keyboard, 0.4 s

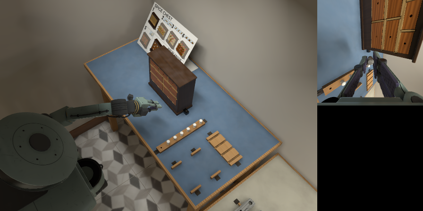R -16 1174 827, 64 62 45, 50 -79 36, 15. Base. Camera 1339, 0 82 58, 100 0 0

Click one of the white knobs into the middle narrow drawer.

> a17 r41 w79 i16 l22 x15
